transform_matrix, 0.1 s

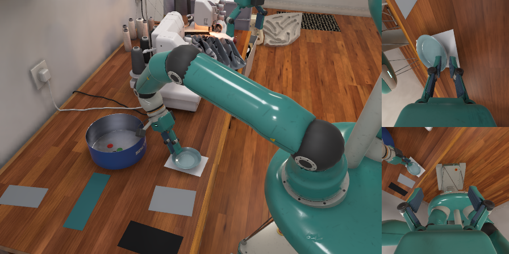R 461 82 390, 0 0 -100, 0 -100 0, 96. L 450 336 31, -49 -17 -85, 80 28 -52, 18. Camera -182 650 759, 64 -38 -66, -51 -86 0
right matrix: 1.000 0.001 -0.001 0.461 0.001 -1.000 0.000 0.082 -0.001 0.000 -1.000 0.390; gripper: 0.096
left matrix: -0.332 0.803 -0.494 0.450 0.943 0.283 -0.173 0.336 0.001 -0.524 -0.852 0.031; gripper: 0.018

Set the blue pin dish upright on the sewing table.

left matrix: -0.332 0.804 -0.493 0.452 0.943 0.284 -0.173 0.336 0.001 -0.523 -0.853 0.035
